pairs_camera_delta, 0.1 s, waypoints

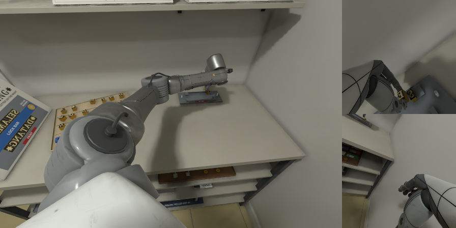R 531 384 262, 0 73 68, 42 -62 66, 104, tips 9 -10 133, 25 112 135, 6 113 135, -11 113 131. L 226 -171 923, 0 73 69, 7 69 -72, 10, tips 15 -32 134, 17 -68 136, 7 -49 67, -11 -47 60. Base. Head 50 43. Camera 1372, 0 -73 -68

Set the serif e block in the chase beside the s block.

R: position x=+0 y=-1 z=+0 rotation rx=+0.0 ry=-0.2 rz=+0.0 thumb thumb_x=+0 thumb_y=+0 thumb_z=+0 index index_x=+0 index_y=+0 index_z=+0 middle middle_x=+0 middle_y=+0 middle_z=+0 ring ring_x=+0 ring_y=+0 ring_z=+0 | L: position x=-1 y=+8 z=+9 grip=-10 thumb thumb_x=+2 thumb_y=-17 thumb_z=-5 index index_x=+2 index_y=+17 index_z=-5 middle middle_x=+0 middle_y=+1 middle_z=+1 ring ring_x=+0 ring_y=+0 ring_z=+0 | base forward=+0 left=+0 turn_left=+0.0 | head pan=-0.2 tilt=+0.1
